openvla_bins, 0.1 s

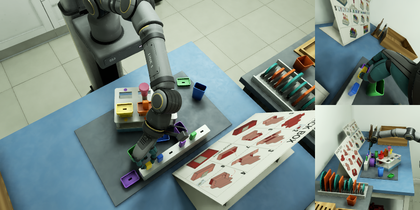R -30 178 669, 15 69 71, -83 48 -29, 7, tips 13 24 104, 13 52 106, 5 37 56. Base. Camera 785, 2 -50 -87

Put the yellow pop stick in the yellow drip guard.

128 118 112 128 129 130 0 128 128 128 128 128 128 128 128 128 128 128 128
